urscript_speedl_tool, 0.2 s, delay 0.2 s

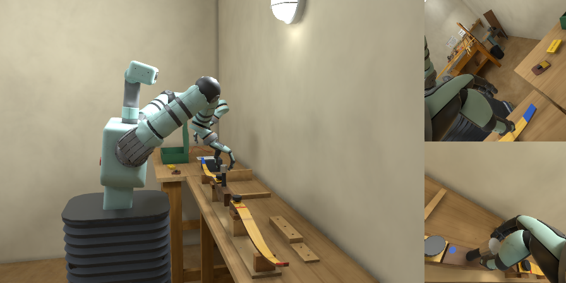R 45 389 1516, 0 100 -1, 96 -1 -27, 36, tips 12 15 105, 18 63 105, 4 64 105. L -52 365 2006, 1 100 0, 98 -1 17, 58, tips 13 -4 105, 17 -74 105, 3 -75 106. Base. Camera 583, 0 18 98, 100 1 0

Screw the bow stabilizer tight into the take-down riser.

speedl(in_tool([0.003, -0.007, 0.002, 0.04, 0.00, -2.15]), a=5) # right
rq_move(141) # right
set_thumb([0.000, 0.000, 0.000]) # right
set_index([0.000, 0.000, 0.000]) # right
set_middle([0.000, 0.000, 0.000]) # right
speedl(in_tool([0.000, 0.000, 0.000, 0.00, 0.00, 0.00]), a=5) # left
rq_move(70) # left
set_thumb([0.000, 0.000, 0.000]) # left
set_index([0.000, 0.000, 0.000]) # left
set_middle([0.000, 0.000, 0.000]) # left
set_base([0.000, 0.000, 0.00])
